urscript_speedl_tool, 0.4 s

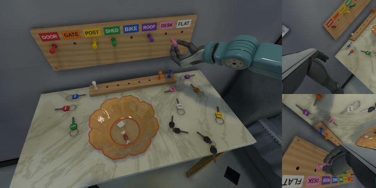R 141 276 491, -42 -12 90, -48 87 -11, 8, tips 15 33 125, 25 55 126, 6 57 126. L -467 263 178, 0 100 -1, 7 -1 -100, 96, tips 15 12 123, 21 -106 124, 4 -106 125. Base. Head -13 49. Camera 504, 0 75 66, 100 0 0

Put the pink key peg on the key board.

speedl(in_tool([-0.016, -0.007, 0.030, 0.00, 0.00, 0.00]), a=5) # right
rq_move(255) # right
set_thumb([0.000, 0.000, 0.000]) # right
set_index([0.000, 0.000, 0.000]) # right
set_middle([0.000, 0.000, 0.000]) # right
speedl(in_tool([0.000, 0.000, 0.000, 0.00, 0.00, 0.00]), a=5) # left
rq_move(0) # left
set_thumb([0.000, 0.000, 0.000]) # left
set_index([0.000, 0.000, 0.000]) # left
set_middle([0.000, 0.000, 0.000]) # left
set_base([0.000, 0.000, 0.000])
set_head([0.00, 0.00])
